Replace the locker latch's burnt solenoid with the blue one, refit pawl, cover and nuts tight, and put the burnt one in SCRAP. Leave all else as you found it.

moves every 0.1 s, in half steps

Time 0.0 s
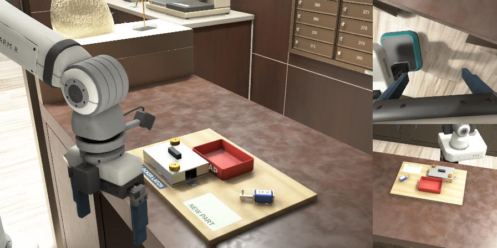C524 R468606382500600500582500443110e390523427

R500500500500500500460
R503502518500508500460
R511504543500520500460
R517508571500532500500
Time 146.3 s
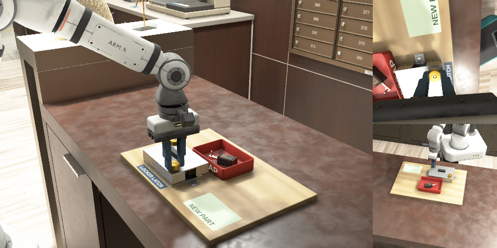C524 R490627467500600500407500464022e410528444

R500500500500620500500
R500500500500618500500
R500500500498618499500
R500500500498620499500
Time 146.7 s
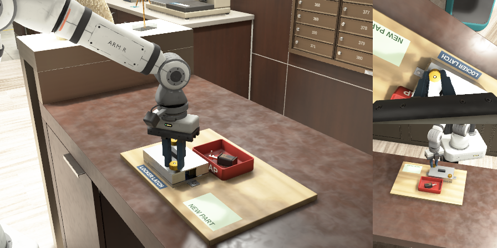C524 R490627467500600500414500550022e410528444

R500500500500610500511
R500500500500568500500
R500500500500524500500
R500500500500504500500
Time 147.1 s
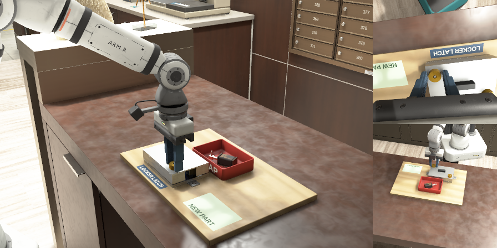C524 R490627467500600500451500587033e410528444

hold
hold
R500500500500450500500
R500500500500400500500
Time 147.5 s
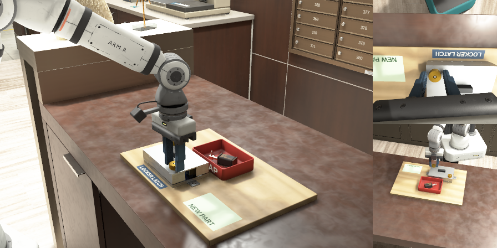C524 R490627467500600500431500572033e410528444

R500500500500382500500
R500498500500382500500
R500498500500382500500
R500500500500382500500
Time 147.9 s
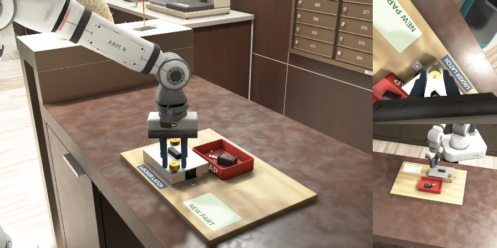C524 R490627467501600500400501491033e409528444

R500500500500382500500
R500500500500382500500
R500500500502380501500
R500500500501380502500
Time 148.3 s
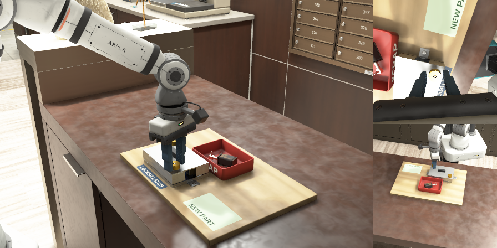C524 R490627467500600501445501417033e409528444

R500500500500382500500
R500500500500382500500
R500498500500382500500
R500500500500382500500
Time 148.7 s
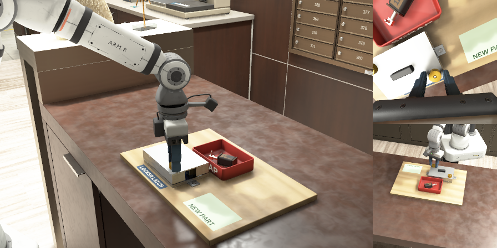C524 R490627467500600500530500405033e410528444

R500500500500382500500
R500500500500382500500
R500500500500380500500
R498500499500380500500
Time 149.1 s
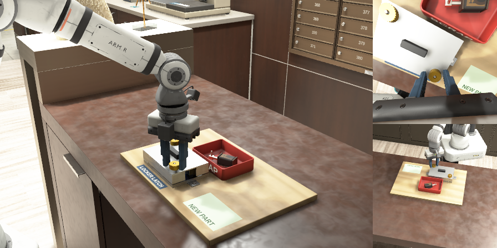C524 R490627467500600500594500465033e410528444

R500498500500382500500
R501498498499382502500
R500500500499382502500
R500502500502382501500
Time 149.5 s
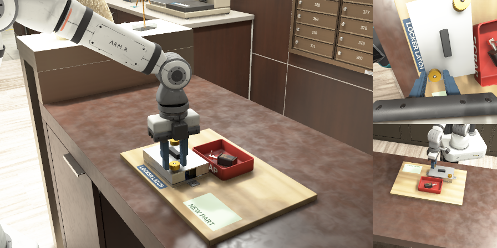C524 R490627467500600500586501551033e410528444

R500500500502382501500
R501500498500382500500
R500500500500380500500
R500500500500388500467
